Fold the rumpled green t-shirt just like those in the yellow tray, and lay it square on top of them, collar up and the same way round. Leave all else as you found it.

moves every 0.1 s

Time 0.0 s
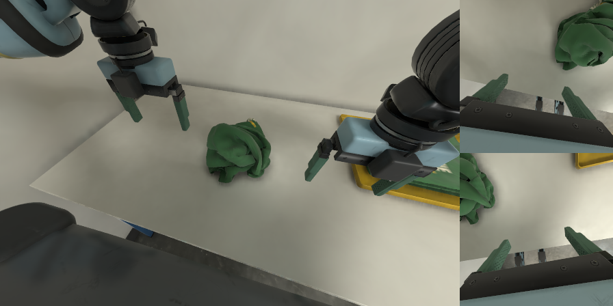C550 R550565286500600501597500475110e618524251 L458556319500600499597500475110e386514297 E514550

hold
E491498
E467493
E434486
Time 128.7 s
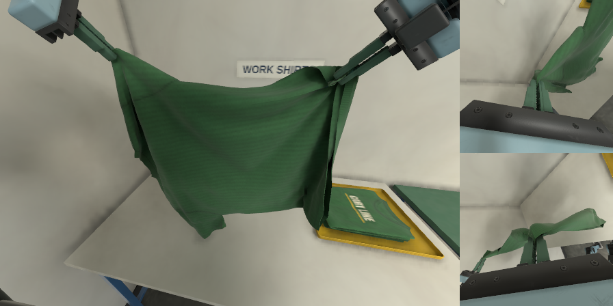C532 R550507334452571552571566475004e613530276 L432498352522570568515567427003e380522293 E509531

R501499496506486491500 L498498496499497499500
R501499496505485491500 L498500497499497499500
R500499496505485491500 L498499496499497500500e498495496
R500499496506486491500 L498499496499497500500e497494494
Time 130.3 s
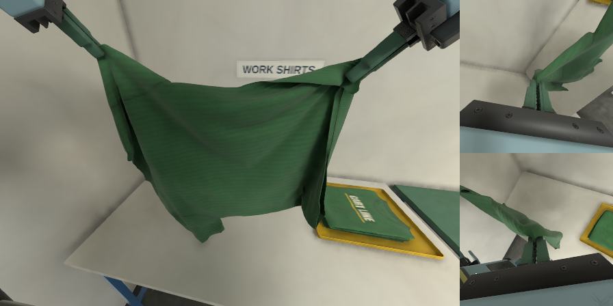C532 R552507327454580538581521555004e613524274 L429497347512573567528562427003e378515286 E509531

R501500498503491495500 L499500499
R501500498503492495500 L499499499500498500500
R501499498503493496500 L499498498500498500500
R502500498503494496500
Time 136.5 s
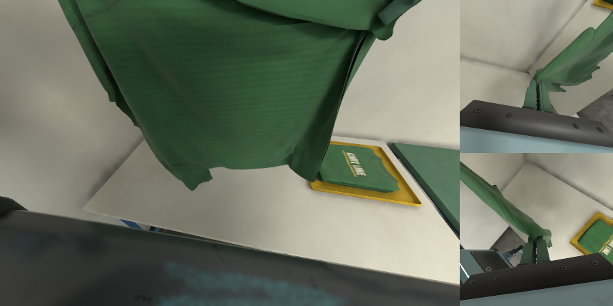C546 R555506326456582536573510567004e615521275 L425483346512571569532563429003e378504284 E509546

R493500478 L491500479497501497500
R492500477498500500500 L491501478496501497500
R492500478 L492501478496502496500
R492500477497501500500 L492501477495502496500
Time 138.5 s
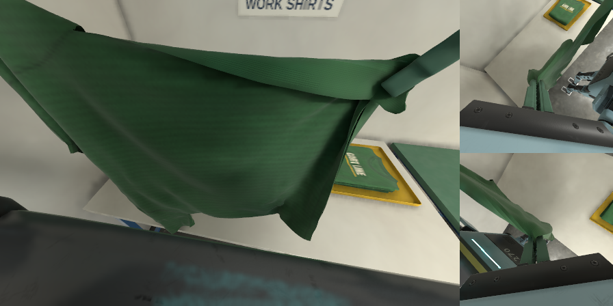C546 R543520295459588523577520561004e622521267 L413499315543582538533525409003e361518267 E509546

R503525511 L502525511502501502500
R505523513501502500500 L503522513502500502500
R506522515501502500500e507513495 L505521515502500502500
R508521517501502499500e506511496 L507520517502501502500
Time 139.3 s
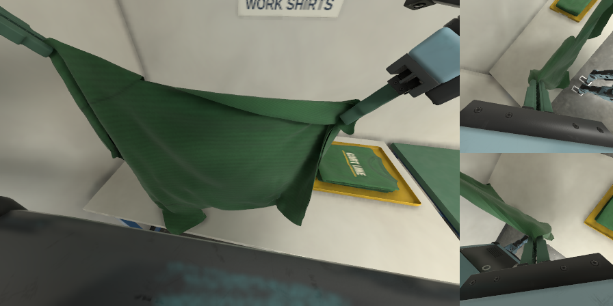C546 R550539310461588526580518557004e627534265 L419518331538582543529533410003e359526268 E509546

R510519521501502499500 L510518522502501502500
R510519521501502499500 L509518522503501502500e502499505
R510518521501502500500 L509518522503501502500
R509518521501502500500 L509518521502500502500
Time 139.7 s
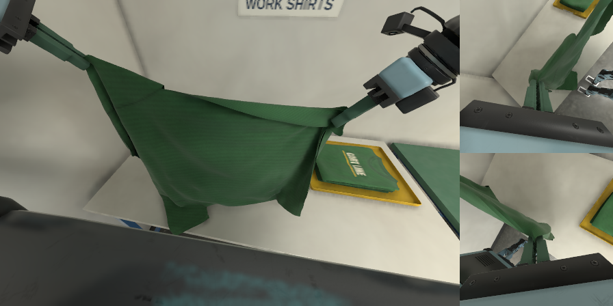C546 R554547320462588528582517555004e628539265 L424526341536582545527537411003e360526271 E509546

R508519520501503499500 L509518519502500503500
R508519519 L507519518502501503500
R507518517501502500500 L506519518501501503500
R507518517501503500500 L507518518501500503500
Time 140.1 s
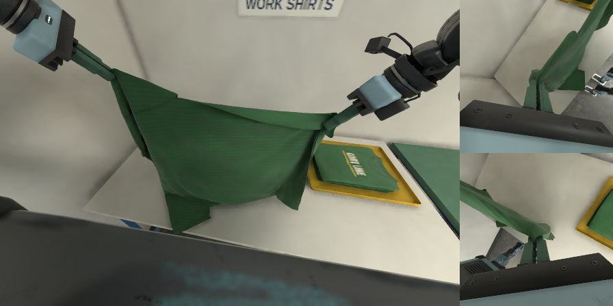C546 R557556328464588530584516552004e628543266 L427535349532583546524540412003e362526275 E509546

R507517517500503499500 L507517517501500503500
R507517516500503499500 L506517516501501503500
R506516516501503500500 L506517516501501503500
R506516516e500504500 L506516516501500502500
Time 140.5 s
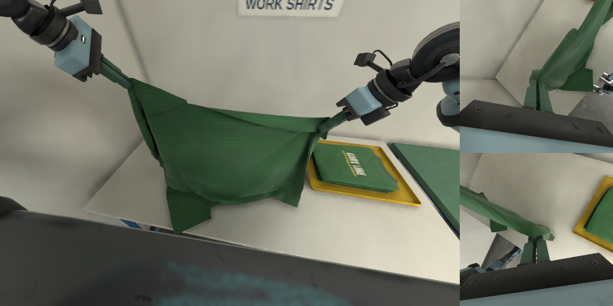C546 R560563335466588532586516549004e627547266 L430543356529583547522542412003e364527279 E509546

R506516515500502500500 L505516515501500502500e505497507
R506515514500503500500 L505515515501501503500
R505514514 L505514514501501503500
R506513514501502499500 L505514513501500502500
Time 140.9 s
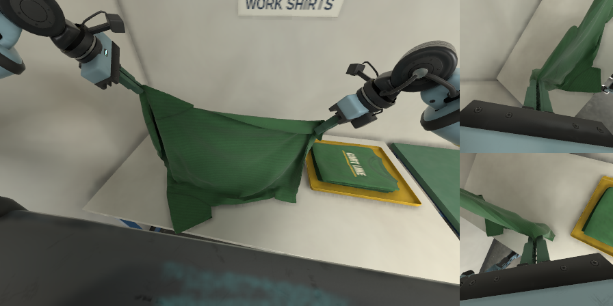C546 R563570342467588533587516547004e626549267 L432549362526584548519544412003e367526283 E509546

R505513512 L505513513501500502500
R504512511501502500500 L504512512501500502500
R504511511500502500500 L504511511501500502500
R504511511500502500500 L504511510500501502500
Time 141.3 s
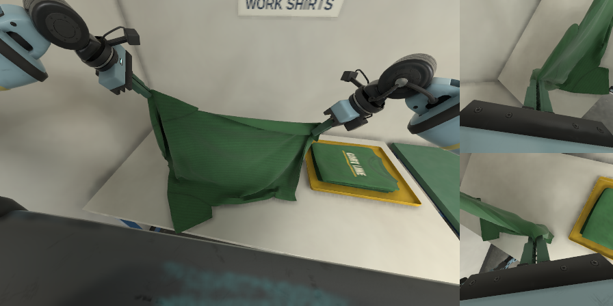C546 R564575347468588534588515544004e625551269 L434555368524584548518545413003e369526287 E509546

R504510510500502500500 L503510510500501502500
R504509509 L503509509501500502500
R503507507501501499500 L503508508
R503506506501502499500 L502507507500500501500
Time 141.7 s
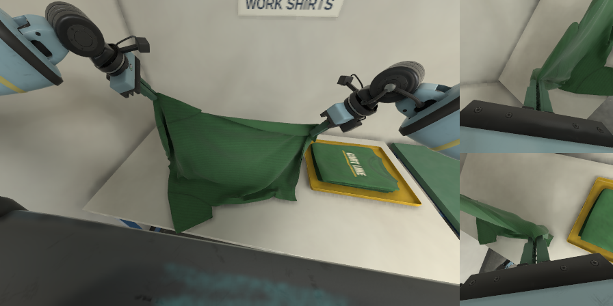C546 R566579351469588535589514543004e624553270 L436559372522585549516546413003e372526290 E509546

R501504504 L501504504
hold
hold
hold
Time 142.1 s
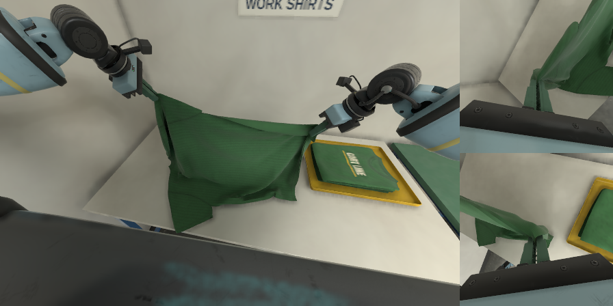C546 R566580352469588536590514542004e624553270 L436559372521585548516546413003e372526291 E509546

hold
hold
hold
hold
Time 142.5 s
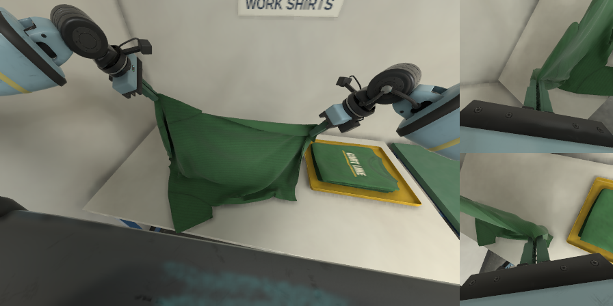C546 R566580352469588536590514542004e624553270 L436559372522585548516546413003e372526290 E509546

hold
hold
hold
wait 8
R500499500 L500499500
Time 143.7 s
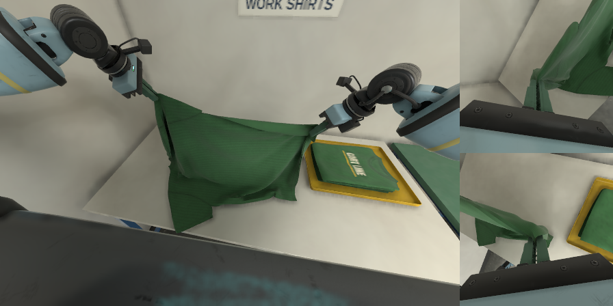C546 R566580352470588536590514542004e624553270 L436559372522585548516546413003e372526290 E509546

R500498500 L500498500501500500500
Re503503502 Le498502501
R500499500e504506505 L500499499e498506503
R500500499e505509506 L500500499e498511505
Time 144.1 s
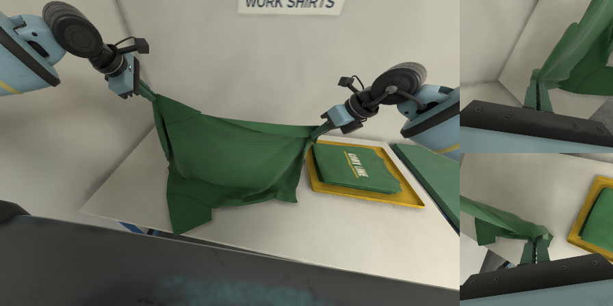C546 R565578348469588535590514542004e624552267 L435557368521585549516546413003e371525287 E509546

Re505508506 Le498511505
Re504511508 Le499513506
R500498500e504513509 Le499515507
Re503513510 Le500516507
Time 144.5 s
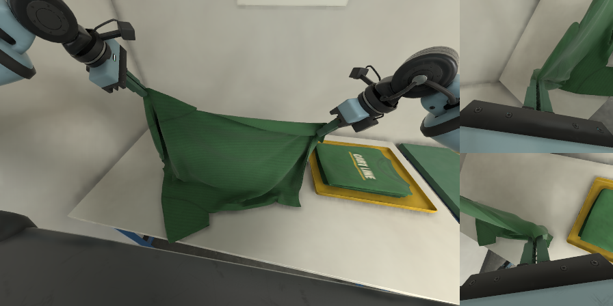C546 R564570340470588535590514542004e625550263 L434549361521584549516546413003e369524282 E509546

Re503514510 Le501517508
Re502515511 Le501517508
Re501516511 Le502518508
R500498501e500515511 Le503517508
